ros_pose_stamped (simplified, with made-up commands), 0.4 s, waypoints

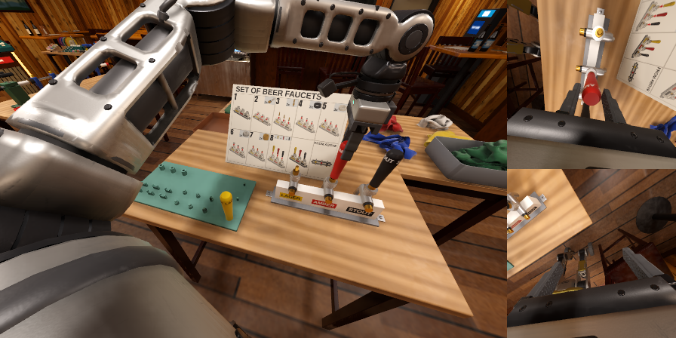R 377 -281 311, 0 0 -100, 0 -100 0, 110. L 503 52 223, 0 1 -100, 97 26 0, 39. Base. Head 34 42. Camera 109 47 455, 61 42 -67, 57 -82 0
right_pose: {position: {x: 0.3768, y: -0.2815, z: 0.3106}, orientation: {x: -1.000, y: 0.000, z: 0.000, w: 0.000}}
right_gripper: {position: 0.1100}
left_pose: {position: {x: 0.5028, y: 0.0518, z: 0.2227}, orientation: {x: -0.608, y: -0.794, z: -0.003, w: 0.001}}
left_gripper: {position: 0.0395}
base: {forward: 0.0000, left: 0.0000, turn_left: 0.000}
head: {pan: 0.602, tilt: 0.735}

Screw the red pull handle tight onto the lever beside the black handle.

right_pose: {position: {x: 0.3768, y: -0.2814, z: 0.3106}, orientation: {x: -1.000, y: 0.000, z: 0.000, w: 0.000}}
left_pose: {position: {x: 0.5025, y: 0.0515, z: 0.2227}, orientation: {x: -0.614, y: -0.790, z: -0.001, w: 0.001}}
left_gripper: {position: 0.0005}
base: {forward: -0.0001, left: -0.0001, turn_left: 0.000}
head: {pan: 0.600, tilt: 0.733}
